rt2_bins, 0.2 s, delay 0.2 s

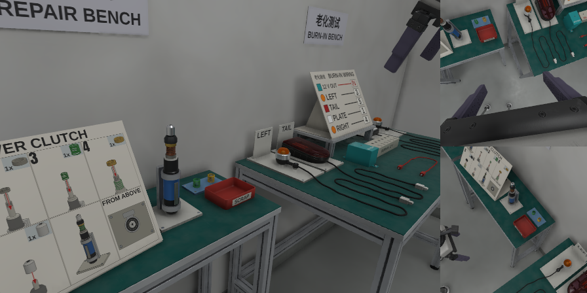R 514 -186 1191, 46 -8 -88, 15 -97 17, 110. Camera 155 354 1204, 85 -41 -33, -42 -91 4

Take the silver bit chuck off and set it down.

0 153 155 116 134 124 131 93
